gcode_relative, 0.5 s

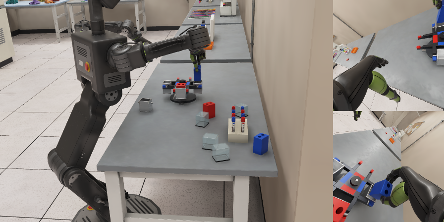R 549 -45 1037, 22 5 -97, 65 74 19, 44, tips 15 14 124, 24 73 125, 6 73 125, -10 43 56, -22 41 51. L 422 275 1048, 0 0 -100, -100 0 0, 96, tips 15 12 123, 21 -106 124, 4 -106 125, -13 -107 122, -28 -104 102. Base. Camera -639 -1641 1606, 48 79 -38, 84 -54 -5

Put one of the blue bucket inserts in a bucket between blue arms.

T1 G91 G1 X-0.8 Y-2.8 Z-13.8 A-0.5 B-0.2 C0.0 S29.1
